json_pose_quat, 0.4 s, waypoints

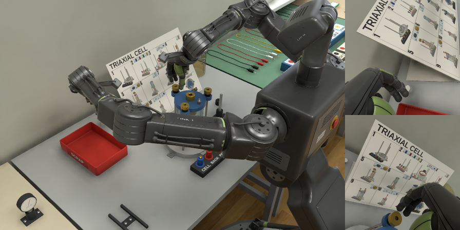R 431 86 256, -1 -5 -100, 94 -35 1, 39, tips 15 20 124, 24 74 126, 6 73 126, -10 40 62, -21 39 58. L 607 294 156, -2 0 -100, -65 76 2, 35, tips 15 -21 125, 24 -72 125, 6 -71 125, -10 -40 66, -22 -39 60. Base. Camera -288 909 965, 53 -59 -62, -74 -67 1
{"right": {"position": [0.431, 0.086, 0.256], "rotation": [0.018, 0.822, 0.569, -0.016], "gripper": 0.039, "thumb": [0.015, 0.020, 0.124], "index": [0.024, 0.074, 0.126], "middle": [0.006, 0.073, 0.126], "ring": [-0.010, 0.040, 0.062], "little": [-0.021, 0.039, 0.058]}, "left": {"position": [0.607, 0.294, 0.156], "rotation": [0.010, 0.345, -0.938, -0.005], "gripper": 0.035, "thumb": [0.015, -0.021, 0.125], "index": [0.024, -0.072, 0.125], "middle": [0.006, -0.071, 0.125], "ring": [-0.010, -0.040, 0.066], "little": [-0.022, -0.039, 0.060]}, "base": [0.000, 0.000, 0.000]}

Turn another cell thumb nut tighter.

{"right": {"position": [0.403, 0.105, 0.265], "rotation": [0.007, 0.658, 0.752, -0.022], "index": [0.023, 0.074, 0.125], "middle": [0.006, 0.075, 0.126], "ring": [-0.010, 0.040, 0.066], "little": [-0.021, 0.039, 0.059]}, "left": {"position": [0.679, 0.247, 0.097], "rotation": [0.002, 0.458, -0.889, -0.005], "thumb": [0.015, -0.022, 0.124], "middle": [0.006, -0.072, 0.125], "ring": [-0.009, -0.040, 0.066], "little": [-0.021, -0.039, 0.060]}}
